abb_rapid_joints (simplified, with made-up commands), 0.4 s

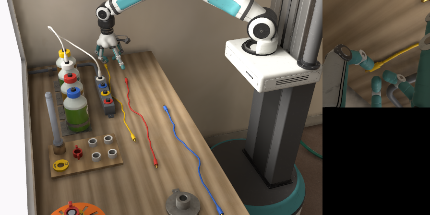R joints 32 57 63 0 60 -36, 646 -363 45, 0 0 -100, 100 7 0, 23, tips 0 -20 132, 112 -36 130, 11 16 132, -11 16 132, -111 -36 131. Torso joints 640. Base. Camera 909 1335 998, -24 -77 -59, -95 30 0
MoveAbsJ [31.8,57.2,62.8,0.0,59.8,-35.6], v10, fine, tool0;
g_MoveTo 23.2;
Set_thumb [0.0,-19.7,132.4];
Set_index [111.5,-36.2,130.4];
Set_middle [11.1,16.0,132.0];
Set_ring [-11.3,15.9,132.1];
Set_little [-111.2,-35.7,130.8];
Set_torso [639.7];
Set_base [0.0,0.0,0.0];

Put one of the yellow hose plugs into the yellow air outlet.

MoveAbsJ [31.2,62.9,57.1,0.0,59.8,-38.6], v100, fine, tool0;
g_MoveTo 23.9;
Set_index [113.5,-36.8,128.4];
Set_middle [11.2,16.3,132.2];
Set_ring [-10.9,15.4,131.5];
Set_little [-113.7,-36.7,127.8];
Set_base [-0.1,0.0,0.0];
